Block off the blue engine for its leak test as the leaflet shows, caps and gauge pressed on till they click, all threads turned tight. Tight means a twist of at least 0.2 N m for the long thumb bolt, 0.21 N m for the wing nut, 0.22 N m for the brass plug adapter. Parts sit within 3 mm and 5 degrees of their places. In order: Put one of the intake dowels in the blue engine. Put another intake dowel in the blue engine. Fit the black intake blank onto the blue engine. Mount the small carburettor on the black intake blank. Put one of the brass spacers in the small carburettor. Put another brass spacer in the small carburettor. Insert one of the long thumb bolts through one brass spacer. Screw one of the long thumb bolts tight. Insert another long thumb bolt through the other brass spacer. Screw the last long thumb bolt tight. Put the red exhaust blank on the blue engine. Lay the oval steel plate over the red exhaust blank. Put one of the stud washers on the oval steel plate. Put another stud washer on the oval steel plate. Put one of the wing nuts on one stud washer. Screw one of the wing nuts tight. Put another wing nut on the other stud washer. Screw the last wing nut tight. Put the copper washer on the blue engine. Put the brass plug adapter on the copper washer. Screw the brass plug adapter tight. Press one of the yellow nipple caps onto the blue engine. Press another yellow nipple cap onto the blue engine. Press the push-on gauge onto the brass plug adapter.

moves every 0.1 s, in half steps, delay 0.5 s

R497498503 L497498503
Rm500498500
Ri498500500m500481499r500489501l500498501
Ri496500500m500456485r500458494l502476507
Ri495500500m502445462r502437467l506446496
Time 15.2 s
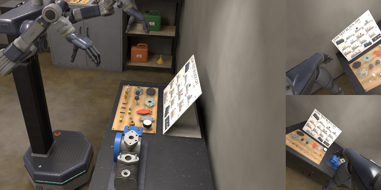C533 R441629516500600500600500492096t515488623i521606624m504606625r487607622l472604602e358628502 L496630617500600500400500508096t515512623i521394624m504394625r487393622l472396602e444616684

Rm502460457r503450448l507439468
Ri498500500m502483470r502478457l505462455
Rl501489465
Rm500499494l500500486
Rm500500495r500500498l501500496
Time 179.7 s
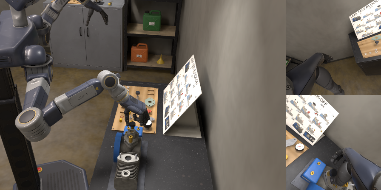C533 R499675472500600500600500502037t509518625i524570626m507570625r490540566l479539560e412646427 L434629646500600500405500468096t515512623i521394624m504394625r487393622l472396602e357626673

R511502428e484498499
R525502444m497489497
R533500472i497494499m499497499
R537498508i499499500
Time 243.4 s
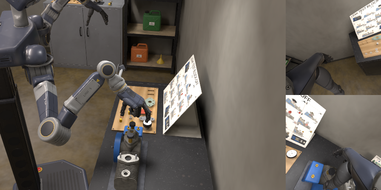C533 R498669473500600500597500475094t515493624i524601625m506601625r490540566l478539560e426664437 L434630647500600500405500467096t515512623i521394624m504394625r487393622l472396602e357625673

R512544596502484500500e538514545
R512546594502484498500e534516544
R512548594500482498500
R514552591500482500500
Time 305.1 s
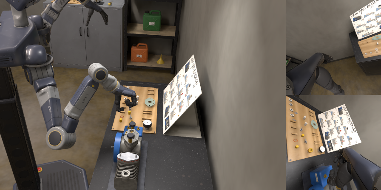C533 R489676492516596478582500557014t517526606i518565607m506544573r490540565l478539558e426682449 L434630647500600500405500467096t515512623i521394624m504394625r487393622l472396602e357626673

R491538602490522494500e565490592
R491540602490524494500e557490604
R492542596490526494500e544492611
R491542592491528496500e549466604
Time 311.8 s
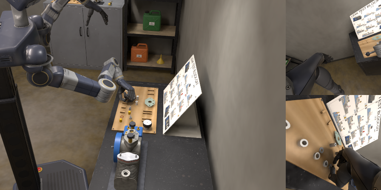C533 R484718566490587451598500480008t518531607i518564607m507544574r490540566l479539560e460669518 L434630647500600500405500467096t515512623i521394624m504394625r487393622l472396602e356626673

R497500497536492496500
R497502495536492496500
R497504495530492498500
R499502496516496499500
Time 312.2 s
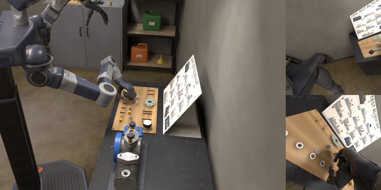C533 R484715567496595470599500485015t518526606i517568608m506544574r490540566l479539560e461669509 L434630647500600500405500467096t515512623i521394624m504394625r487393622l472396602e356626673

hold
hold
R498500498500500500500
hold
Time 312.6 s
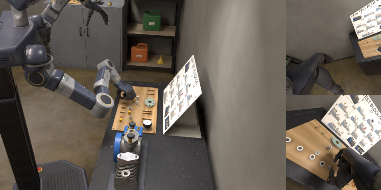C533 R483715567500600495600500491016t518526606i517568608m506544574r490540566l479539560e459675496 L434630647500600500405500467096t515512623i521394624m504394625r487393622l472396602e356626673

R497502497
R498512498e500500498
R498522498e498502498
R498520498
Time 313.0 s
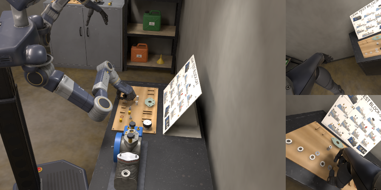C533 R483716568500600500600500493016t518526606i517568608m506544574r490540566l479539560e457677492 L434630647500600500405500467096t515512623i521394624m504394625r487393622l472396602e356626673

R498512498
hold
R500500498
hold
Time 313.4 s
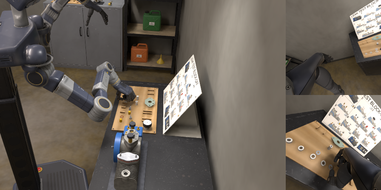C533 R483718568500600500600500493016t518526606i517568608m506544574r490540566l479539560e457677492 L434630647500600500405500467096t515512623i521394624m504394625r487393622l472396602e356626673

hold
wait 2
R498498498
R498498500
hold
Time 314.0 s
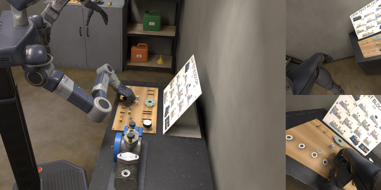C533 R483720568500600500600500493016t518526606i517568608m506544574r490540566l479539560e457678491 L434630647500600500405500467096t515512623i521394624m504394625r487393622l472396602e356626673

R498500498
hold
hold
R499500496
R499502496502500500500
R500504498
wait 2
R498502498t500502500i500499500
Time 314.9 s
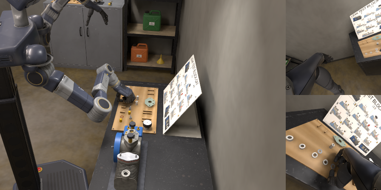C533 R483720568500600500600500493016t518526606i517568608m506544574r490540566l479539560e457678492 L434630647500600500405500467096t515512623i521394624m504394625r487393622l472396602e356626673

Rt500505500i500496500
hold
Ri500496501
Rt500502500i500496501
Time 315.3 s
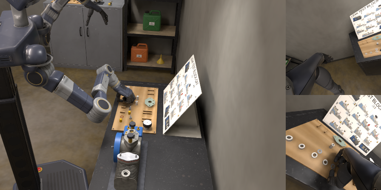C533 R483721568500600501600500493015t518526606i517568607m506544574r490540566l479539560e456678491 L434630647500600500405500467096t515512623i521394624m504394625r487393622l472396602e356626673

Ri500496501
Rt500502500i501495500
Rt500503500i501495500
Rt500503500i500495500
Rt500500499i500499500
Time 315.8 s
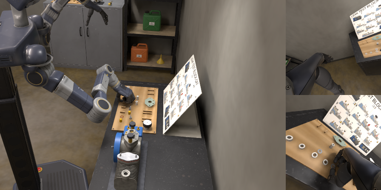C533 R483721568500600501600500493009t518530606i518564607m506544574r490540566l479539560e456678491 L434630647500600500405500467096t515512623i521394624m504394625r487393622l472396602e356626673

Rt500502498i500497498m500500498r500500498l500500498
Rt501503498m500500497r500500497
Rt501504498i501496498m500500497l501500497
Rm500500497r500500497
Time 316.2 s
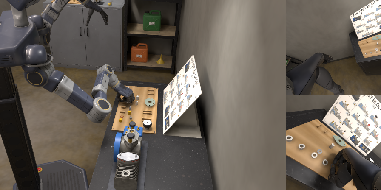C533 R483720568500600501600500492005t517532607i518560608m506544574r490540566l479539560e456678491 L434630647500600500405500467096t515512623i521394624m504394625r487393622l472396602e356626673

Rm500500497r500500497l501501497
Rm500500497r500500497
hold
R500498498m500500497r500501497l500500498
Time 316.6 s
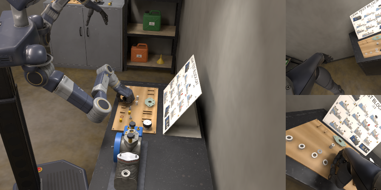C533 R483721568500600501600500493005t517532606i518560607m507544573r490540564l479539558e456678491 L434630647500600500405500467096t515512623i521394624m504394625r487393622l472396602e356626673

R498488498
R498474498
R501450484500492500500t500503499m500501498r499501499l500501499
R503428465500484500500t500501499i500497499m500501499
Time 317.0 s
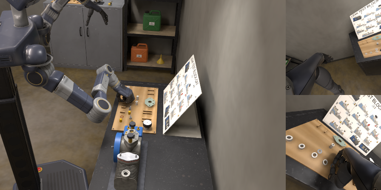C533 R483721568500600501600500492004t518532606i518560607m507544569r490540561l479540555e456678491 L434630647500600500405500467096t515512623i521394624m504394625r487393622l472396602e356626673

R506422441500480500500m500500501r500500501l500500501e506466435
R509428420500480500500e496466415
R513436407500478500500m500500502r500500502e481474402
R512442405500478500500t500502499e468480400
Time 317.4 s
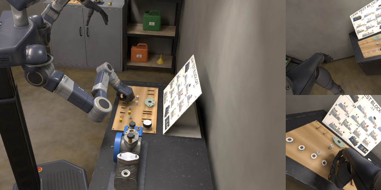C533 R483717568500600501600500493004t518533606i518560608m507544566r491541558l479540553e457677491 L434630647500600500405500467096t515512623i521394624m504394625r487393622l472396602e356626673

R511446401500478500500e454482401
R511450401500480500500t500501499e445484406
R513454399500480500500l500500501e436486412
R513458397500478500500e430488421
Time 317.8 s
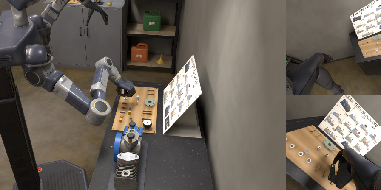C533 R485701554500600500600500508005t518532606i518560608m507544566r490541559l479540554e457671478 L434630647500600500405500467096t515512623i521394624m504394625r487393622l472396602e356625673

R513460397500478500500e428490430
R513462397500478500500
R514466395500478500500t500502499i501496498
R514468395500480500500
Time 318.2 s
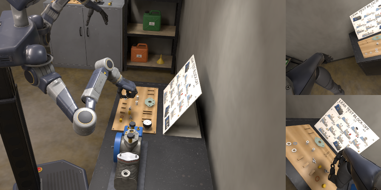C533 R488690533500600501597499524005t518532606i518560608m507544567r490542560l478540554e448667456 L434630647500600500405500467096t515512623i521394624m504394625r487393622l472396602e356626673

R514470393498480500500r500500499l501500499
R514472393498478500500t500503498i501495498m500500499e458486476
R512474393500478500500m500500498r500501498l500501498e465482479
R512476393500478500500
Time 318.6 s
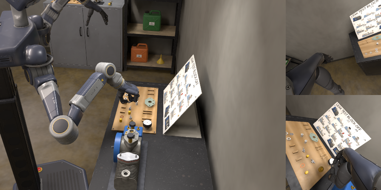C533 R491681510500600501592499540005t518532606i518560608m507544567r490542560l478540555e432665441 L434630647500600500405500467096t515512623i521394624m504394625r487393622l472396602e356626673

R514480393500478500500
R514484393498478500500m500500499r500500499
R513488391498480500500e500474492
R513492391500480500500e507468492
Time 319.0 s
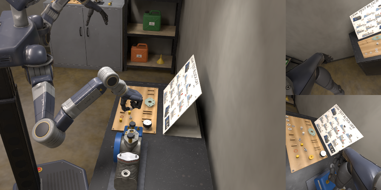C533 R494675487500600501584499554005t518532607i519559608m507544567r490542559l479540554e420664434 L434630647500600500405500467096t515512623i521394624m504394625r487393622l472396602e356626673

R513502391500478500500e513468495
R514512393498478500500
R511528401498478498500
R511546416498478498500
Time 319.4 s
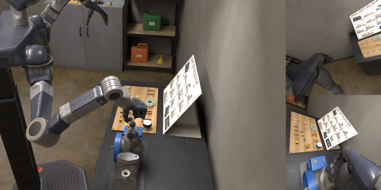C533 R497671464500600501575500567005t518532607i519559608m507544565r490542558l478541553e416661431 L434630647500600500405500467096t515512623i521394624m504394625r487393622l472396602e356626673

R507550445498486500500
R501542475498494500500
R498526492
hold
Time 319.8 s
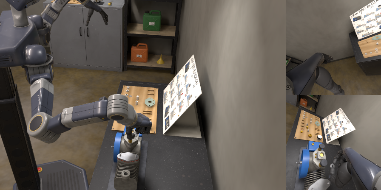C533 R501672440499600501563499578005t518532607i519559608m507544565r490542558l478541553e419654430 L434630647500600500406500467096t515512623i521394624m504394625r487393622l472396602e356626673

hold
hold
hold
hold
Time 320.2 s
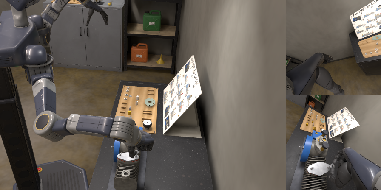C533 R502682430499600501556499583005t518532607i519559608m507544565r490542558l478541553e424653432 L434630647500600500405500467096t515512623i521394624m504394625r487393622l472396602e356626673

R497498503
hold
R497498503
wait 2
R498502500500500498500
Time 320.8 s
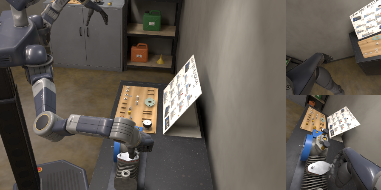C533 R502683430499600501556500583005t518532607i519559608m507544565r490542558l478541553e423654432 L434630647500600500405500467096t515512623i521394624m504394625r487393622l472396602e356626673

R496506501499500496500
R496508501497500497500
R498506502497500497500
R498502502
hold
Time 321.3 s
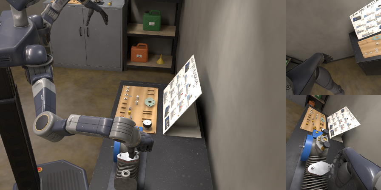C533 R502683430499600501556500583005t518532607i519559608m507544565r490542558l478541553e423654432 L434630647500600500405500467096t515512623i521394624m504394625r487393622l472396602e356626673

hold
R496500501
R496502501
R496502501
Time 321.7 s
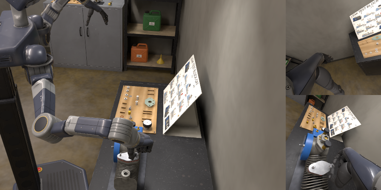C533 R502684430502600499556500583005t518532607i519559608m507544565r490542558l478541553e422656432 L434630647500600500405500467096t515512623i521394624m504394625r487393622l472396602e356626673

R496502501
R498504500
R498504500
R498504500
R498504500
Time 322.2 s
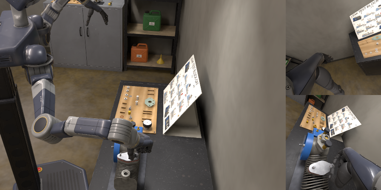C533 R502685430502600499556500583005t518532607i519559608m507544565r490542558l478541553e421657432 L434630647500600500405500467096t515512623i521394624m504394625r487393622l472396602e356626673

hold
R498502500
R498504500
hold
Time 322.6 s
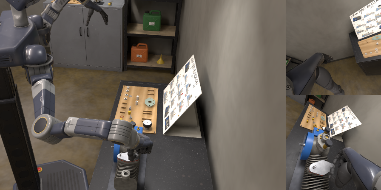C533 R502686430502600499556500583005t518532607i519559608m507544565r490542558l478541553e421657432 L434630647500600500405500467096t515512623i521394624m504394625r487393622l472396602e356626673

hold
hold
R498502502
hold
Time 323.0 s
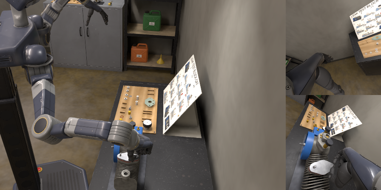C533 R502687430502600499556500583005t518532607i519559608m507544565r490542558l478541553e421658432 L434630647500600500405500467096t515512623i521394624m504394625r487393622l472396602e356626673

R498500500
R498500500
R498502500
R498504500
R498504500
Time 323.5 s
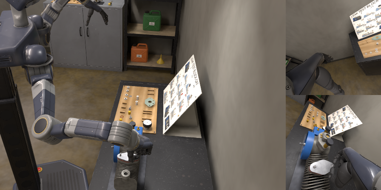C533 R502688430502600499556500583005t518532607i519559608m507544565r490542558l478541553e421658432 L434630647500600500405500467096t515512623i521394624m504394625r487393622l472396602e356626673

R498504500
hold
hold
hold
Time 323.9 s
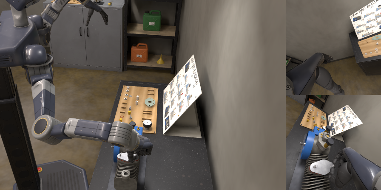C533 R502688430502600499556500583005t518532607i519559608m507544565r490542558l478541553e421659432 L434630647500600500405500467096t515512623i521394624m504394625r487393622l472396602e356626673

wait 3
R498500500t500501500i500497499
R498502500t499500500i500499500
Rt500498500i500502500
R498500500t500497500i500503500
R498498500t500495501i500505500
R496496501t500494501i499507501m500500502r500500502l500500502
